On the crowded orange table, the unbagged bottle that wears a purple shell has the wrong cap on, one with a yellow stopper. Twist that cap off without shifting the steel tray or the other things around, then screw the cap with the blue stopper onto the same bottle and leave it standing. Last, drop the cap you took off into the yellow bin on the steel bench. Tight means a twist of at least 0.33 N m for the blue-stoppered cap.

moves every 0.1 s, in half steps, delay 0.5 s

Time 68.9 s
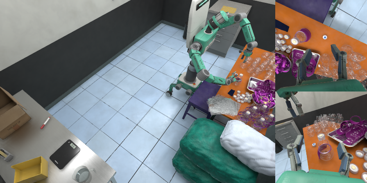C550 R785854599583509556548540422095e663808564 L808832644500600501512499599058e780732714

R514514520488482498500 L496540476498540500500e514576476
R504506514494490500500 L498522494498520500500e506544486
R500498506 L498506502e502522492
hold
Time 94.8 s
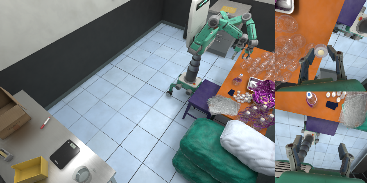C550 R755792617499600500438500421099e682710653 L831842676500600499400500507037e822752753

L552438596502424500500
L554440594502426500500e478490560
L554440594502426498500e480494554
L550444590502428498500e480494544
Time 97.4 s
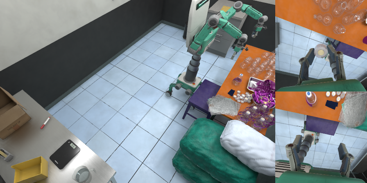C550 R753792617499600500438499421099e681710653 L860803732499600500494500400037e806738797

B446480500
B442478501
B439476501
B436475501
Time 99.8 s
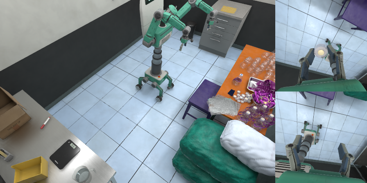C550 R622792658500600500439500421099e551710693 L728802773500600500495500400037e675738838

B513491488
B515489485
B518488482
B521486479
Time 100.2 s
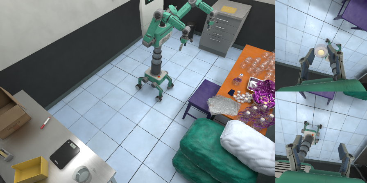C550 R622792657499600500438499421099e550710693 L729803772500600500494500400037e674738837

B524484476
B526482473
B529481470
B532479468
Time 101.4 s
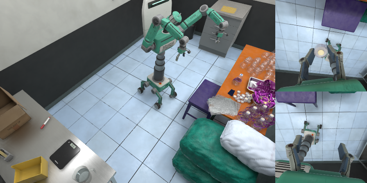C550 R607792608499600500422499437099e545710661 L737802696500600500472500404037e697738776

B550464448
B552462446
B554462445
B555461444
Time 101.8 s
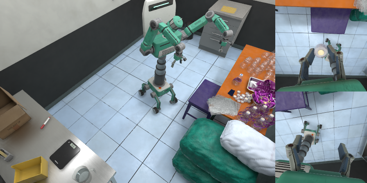C550 R593792581499600500415500448099e538710642 L733802651500600500459500409037e704738736

B556460442
B557459441
B558458440
L496496502 B559457439
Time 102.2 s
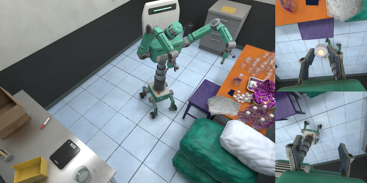C550 R572792552499600500407499462099e528710621 L722802598500600500445500416037e706738688

B559456438
B560455437
B561455436
B562456436
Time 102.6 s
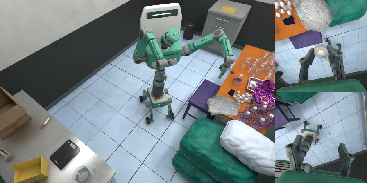C550 R539792521499600500402500481099e508710595 L695802536500600500430500429037e697738621

B561456436
B562455435
B562454435
B562455436
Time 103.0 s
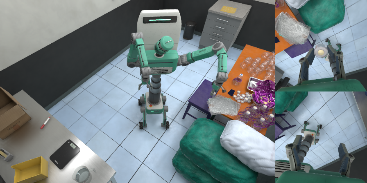C550 R508792500500600500400500498099e492710581 L664802490500600501419500441037e683738579

B561455436
B561455436
B561455437
B560456437
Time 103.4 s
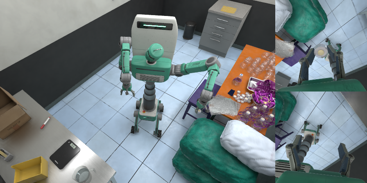C550 R467792483500600500402500518099e467710566 L619802442500600501409500458037e654738527

B559457438
B559458439
B558458441
B556459441
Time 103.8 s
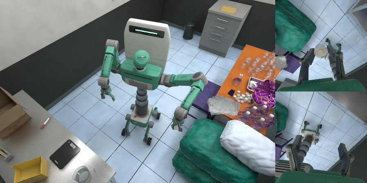C550 R424792474500600501407500536099e440710555 L564802405500600501403500477037e616738481

B555460442
B554461444
B553462446
B551463447
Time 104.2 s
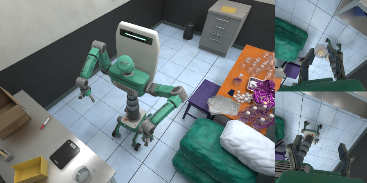C550 R381792474500600501415500553099e413710550 L507802379500600500400500495037e571738444

B550465448
B548466450
B546467453
B544469455
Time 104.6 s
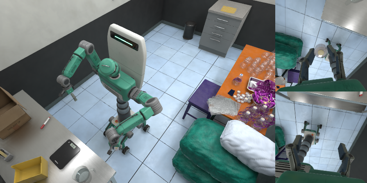C550 R343792480500600501426500567099e387710550 L450802366500600500401500513037e524738418

B542471457
B540472459
B538473461
B535475463
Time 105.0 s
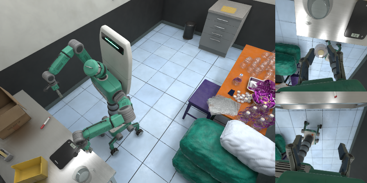C550 R310792492500600501437500578099e364710554 L398802362501600500404500528037e479738402

B532477466
B531479469
B528481472
B525483474
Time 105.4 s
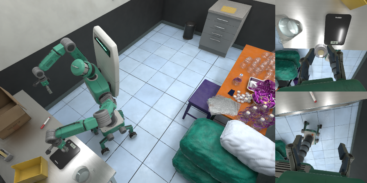C550 R281792507500600501449500586099e341710562 L350802366500600500409500541037e430738393

B523485476
B521487479
B517488483
B514490486
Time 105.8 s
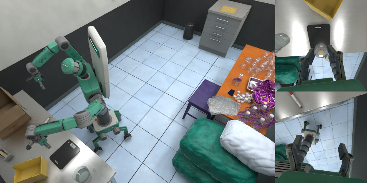C550 R265792518500600500456500590099e331710567 L322802372500600500413500549037e407738392

B512492488
B509494491
B506496494
hold
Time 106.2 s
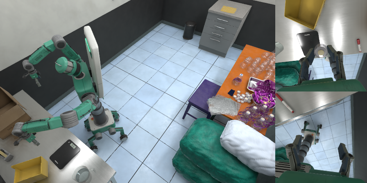C550 R253792528500600500463500593099e322710572 L299802378500600500416500555037e385738392

hold
hold
hold
hold
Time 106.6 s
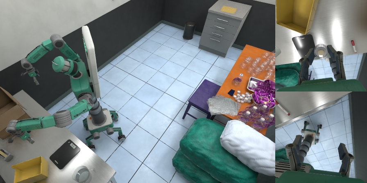C550 R248792533500600500466500594099e317710575 L289802381500600500418500558037e374738393

hold
hold
hold
hold
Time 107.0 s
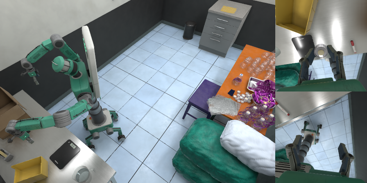C550 R248792533500600501466499594099e316710575 L288802381500600500418500558037e372739393

L500498500500496500500
L498502484500478500500
L494508462500456500500
L488518434500440500500
L484528412498428500500e456522492
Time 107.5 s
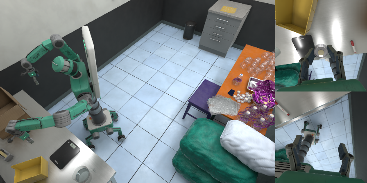C550 R247792533500600501466500594099e316710575 L288802382500600500418500558037e372738393

L480532396498424500500
L480536388498424502500
L480548394498428502500
L482566404498436500500
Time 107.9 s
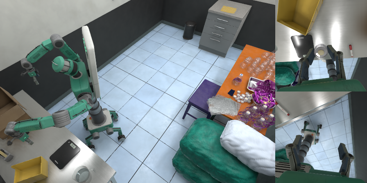C550 R247792533500600501466500594099e316710575 L287804375500600501407500538037e368739394

L486588430498462500500
L494606458496486502500e466568474
L500610482e482562474
L502602498
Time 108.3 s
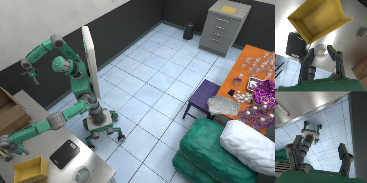C550 R247792533500600501466500594099e316710575 L283811355501600501401501490037e359744392

L502580504
L502552504500500500519
L502524504
L502504504
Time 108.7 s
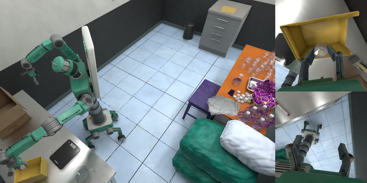C550 R247792533500600501466500594099e316710576 L280830339501600500409501459037e348757388

hold
L502492504
L502476504
L502456504
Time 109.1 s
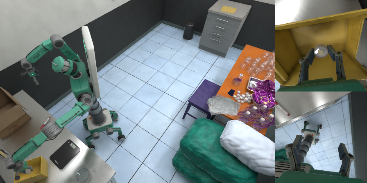C550 R247792533500600501466500594099e316710576 L280848338501600500409500459037e345765385

L502426504
L502404504
L504388506e508470510
L508384512500500500500
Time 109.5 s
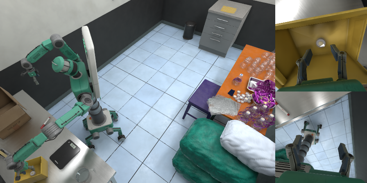C550 R247792533500600501466500594099e316710576 L280849338500600500409500460056e345765385

L520398530
L532420546
L534448548
L528470538
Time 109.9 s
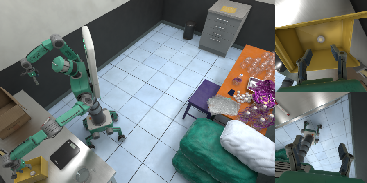C550 R247792533500600501466500594099e316710576 L280836338500600500409500460056e347759387

L516488522
hold
hold
hold
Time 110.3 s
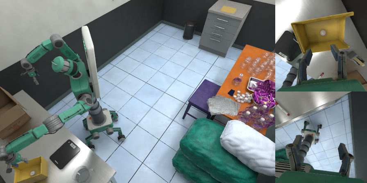C550 R247792533500600501466500594099e316710576 L283815344500600500409500460056e355748390

hold
hold
L502496504
hold
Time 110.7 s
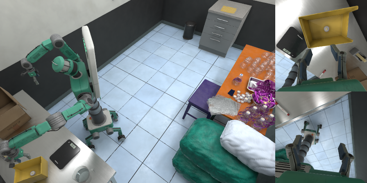C550 R247792533500600501466500594099e316710575 L287811348500600500409500460056e360744392

hold
hold
hold
hold
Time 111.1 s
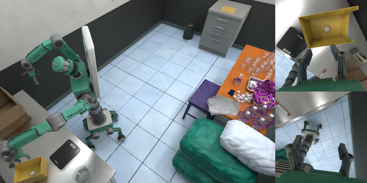C550 R247792533500600501466500594099e316710575 L287811348500600500409500459056e360744392

hold
hold
hold
hold
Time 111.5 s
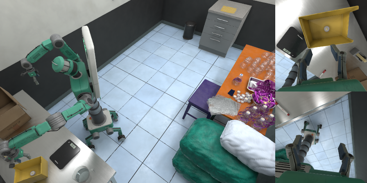C550 R247792533500600501466500594099e316710575 L287811348500600500409500460056e360744392

done
